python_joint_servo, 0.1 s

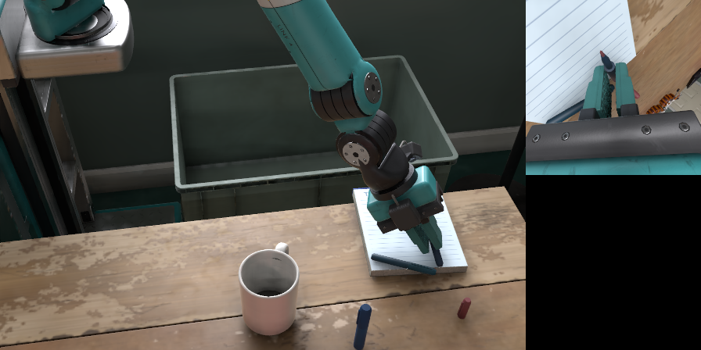R joints 37 65 87 -1 -9 69, 732 -481 45, 50 -37 -79, 80 -17 58, 10. Torso joints 679. Camera 413 -1017 743, 9 71 -70, 99 -14 -1
arm.servo_j([0.654, 1.126, 1.511, -0.012, -0.163, 1.209])
arm.gripper.move(0.010)
torso.move(0.679)

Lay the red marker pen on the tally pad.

arm.servo_j([0.689, 1.125, 1.530, -0.116, -0.219, 1.496])
arm.gripper.move(0.000)
